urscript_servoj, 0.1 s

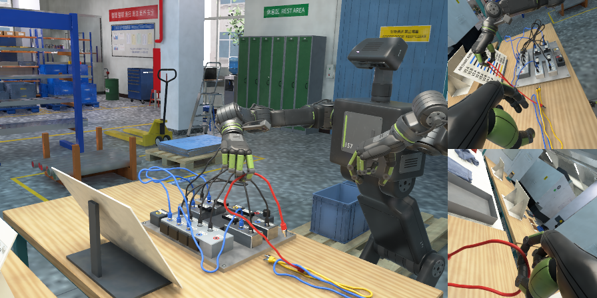R joints 88 7 -74 52 104 -51 -35, 635 97 287, 17 27 -95, 31 90 31, 0, tips 17 41 106, 23 49 108, 7 45 63, -10 43 56, -22 42 51. L joints 120 79 -101 105 128 -77 -22, 384 298 325, -19 -14 -97, -58 82 -1, 35, tips 15 -22 124, 24 -72 126, 6 -72 125, -10 -40 66, -22 -39 59. Torso joints 454. Base. Camera 1182 951 612, -49 -84 -23, -87 49 3
servoj([1.5380, 0.1273, -1.2866, 0.9068, 1.8095, -0.8909, -0.6118]) # right
rq_move(255) # right
set_thumb([0.017, 0.041, 0.106]) # right
set_index([0.023, 0.049, 0.108]) # right
set_middle([0.007, 0.045, 0.063]) # right
set_ring([-0.010, 0.043, 0.056]) # right
set_little([-0.022, 0.042, 0.051]) # right
servoj([2.0896, 1.3837, -1.7629, 1.8413, 2.2253, -1.3449, -0.3894]) # left
rq_move(162) # left
set_thumb([0.015, -0.022, 0.124]) # left
set_index([0.024, -0.072, 0.126]) # left
set_middle([0.006, -0.072, 0.125]) # left
set_ring([-0.010, -0.040, 0.066]) # left
set_little([-0.022, -0.039, 0.059]) # left
set_torso([0.454])
set_base([0.000, 0.000, 0.0000])

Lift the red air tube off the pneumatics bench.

servoj([1.5661, 0.1254, -1.2508, 0.8954, 1.8213, -0.9178, -0.6198]) # right
set_thumb([0.019, 0.046, 0.103]) # right
set_index([0.021, 0.044, 0.104]) # right
set_middle([0.007, 0.044, 0.063]) # right
set_little([-0.021, 0.041, 0.051]) # right
rq_move(160) # left
set_index([0.024, -0.072, 0.125]) # left
set_ring([-0.010, -0.040, 0.065]) # left
set_base([0.000, 0.000, -0.0002])
